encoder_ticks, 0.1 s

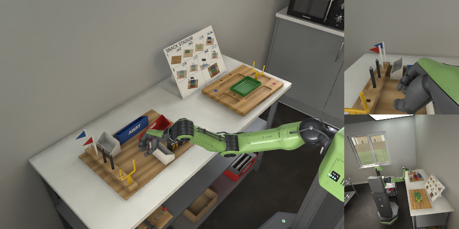R joints 50 43 82 -94 77, 609 -570 987, 54 -9 -84, -3 -100 8, 19, tips 15 30 124, 21 64 125, 4 64 125, -13 64 121. Torso joints 546. Base. Camera 1023 179 1917, -45 -61 -65, -80 60 0
2621,2539,2980,975,2927,19,15,30,124,21,64,125,4,64,125,-13,64,121,546,0,0,2048

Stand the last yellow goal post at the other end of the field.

2686,2493,2897,999,2844,19,15,30,124,21,64,125,4,64,125,-13,64,121,546,0,0,2048
